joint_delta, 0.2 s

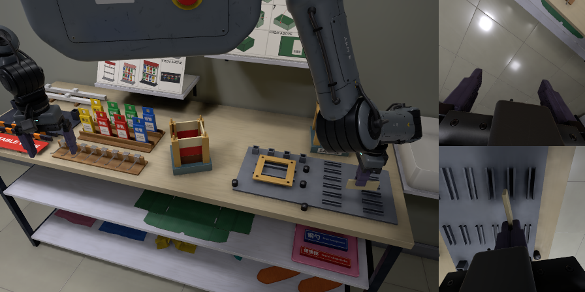R joints -28 11 53 81 -60 -56 111, 96 -559 876, 0 0 -100, -97 24 0, 5. L joints 47 82 -104 139 -49 -43 130, 150 320 1050, 0 0 -100, 0 -100 0, 94. Torso joints 687. Base. Camera -544 -45 1555, 79 -9 -61, -12 -99 -1

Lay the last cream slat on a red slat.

R485479461568479482483495 B500500500
